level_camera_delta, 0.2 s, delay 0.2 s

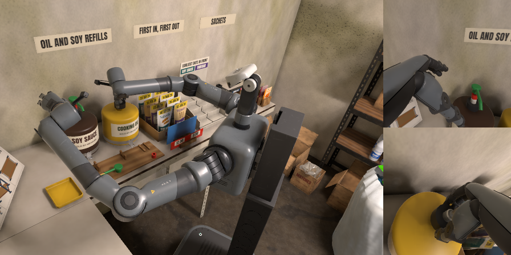R -286 746 1237, -1 100 0, 5 0 100, 53, tips 17 11 123, 27 80 125, 6 80 125, -13 42 57. L -434 593 927, -3 65 76, 90 35 -26, 96, tips 17 13 122, 29 -106 123, 6 -107 125, -18 -107 121. Base. Camera 957, 6 57 82, 99 -11 0

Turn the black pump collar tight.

R500500499499441500509t500496500i500506500m500507500r500499504 L501500500 B500500500
